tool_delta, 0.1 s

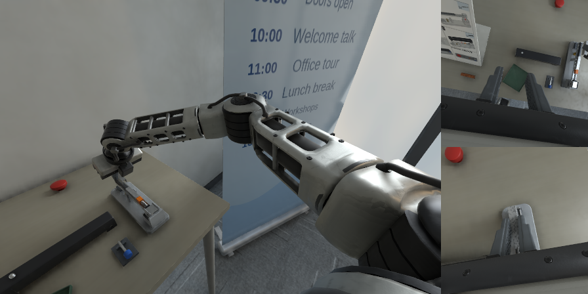R -323 360 423, -44 83 34, 62 0 79, 12. L -374 112 59, -37 88 30, 62 0 78, 36. Base. Camera 1207, 0 52 85, 100 0 0

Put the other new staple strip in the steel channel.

R499501503500500500495 L500500500 B500500500
